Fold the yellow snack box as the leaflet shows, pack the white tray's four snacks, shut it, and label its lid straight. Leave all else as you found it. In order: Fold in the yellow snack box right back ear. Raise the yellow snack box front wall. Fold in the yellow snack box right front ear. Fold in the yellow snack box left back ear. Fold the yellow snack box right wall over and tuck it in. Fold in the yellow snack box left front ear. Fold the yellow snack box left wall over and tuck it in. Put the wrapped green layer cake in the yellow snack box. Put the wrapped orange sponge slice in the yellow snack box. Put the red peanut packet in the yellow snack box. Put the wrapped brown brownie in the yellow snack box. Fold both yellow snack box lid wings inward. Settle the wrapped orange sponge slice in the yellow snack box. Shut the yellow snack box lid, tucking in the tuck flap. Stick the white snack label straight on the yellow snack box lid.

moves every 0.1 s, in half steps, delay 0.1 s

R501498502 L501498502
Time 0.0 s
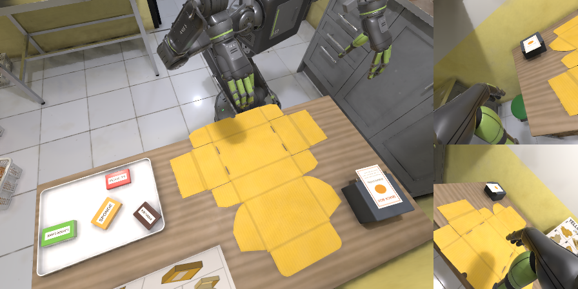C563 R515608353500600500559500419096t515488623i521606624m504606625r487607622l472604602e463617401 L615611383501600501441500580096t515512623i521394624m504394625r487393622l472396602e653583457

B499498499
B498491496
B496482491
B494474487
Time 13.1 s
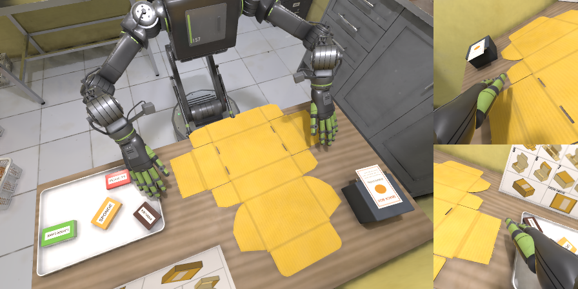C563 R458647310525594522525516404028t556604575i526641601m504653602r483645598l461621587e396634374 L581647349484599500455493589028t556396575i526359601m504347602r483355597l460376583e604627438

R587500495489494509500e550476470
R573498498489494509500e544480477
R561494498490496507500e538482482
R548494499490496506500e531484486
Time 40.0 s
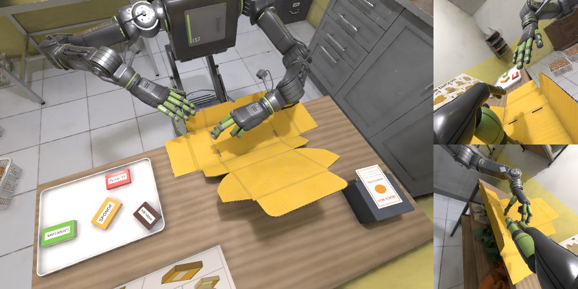C563 R459638353520598493592479467029t556604574i527643597m504653602r483639604l460623584e365614401 L513636334458588478575547545096t518508623i524394624m506394625r490460566l479461560e583632417

R474506437492516483500 L581488506507440496500t498503499
R495498436491510481500 L578492503508440494500
R517486440489504480500 L576492505508442494500
R531478442490500478500 L577492505508442494500e526472524
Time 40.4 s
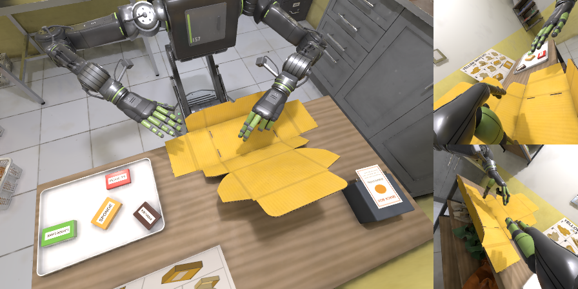C563 R454639339532594485584465459029t556604574i527643597m504653602r483642601l460623585e363612405 L531634335475591466550542576096t515512623i524394624m506394625r490460566l479461560e596627427

R537474444490498478500e526536460 L579492506508440494500
R536474446490498478500e530538461 L584492505510440494500
R536474446488498478500e534540460 L590496507509442496500
R536478446490498478500 L597502509511446499500
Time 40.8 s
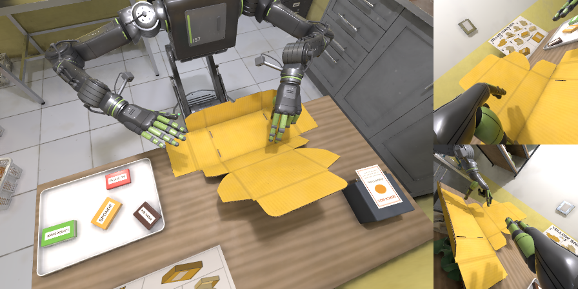C563 R462633325547586478577449463029t556604574i527643597m504653602r483642601l460623585e369621395 L549633336494594466514535593096t515512623i524394624m506394625r490460566l479461560e601622432

R536474446490498478500 L605506511513450499500
R536474446488498478500 L609506512512452501500
R533478449489498480500 L601508512510454501500
R521486471493498488500 L560504507506472500500
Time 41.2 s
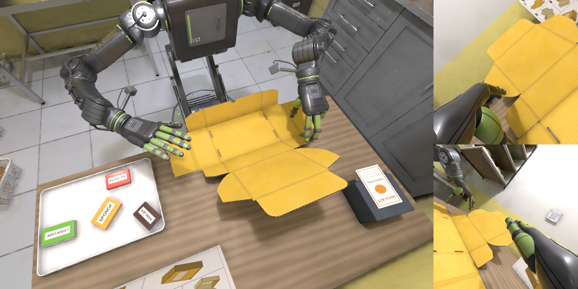C563 R470628312561575473568434469029t556604574i527643597m504653602r483642601l460623585e378630386 L572634337505596474477526594096t515512623i524394624m506394625r490460566l479461560e603620434

R507492491 L518500503
L499498504501498498500
L499498504
hold
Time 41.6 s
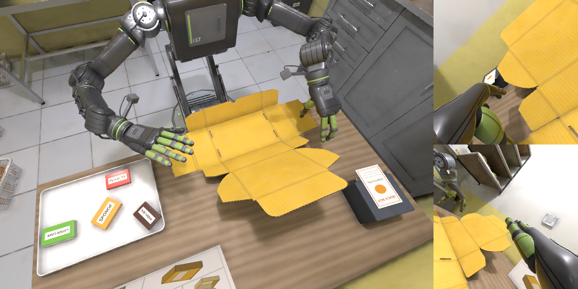C563 R472627308565571471565429472029t556604574i527643597m504653602r483642601l460623585e382633383 L580635338508597478465524590096t515512623i524394624m506394625r490460566l479461560e603620435

hold
hold
R501496504
R500496506
R501496504
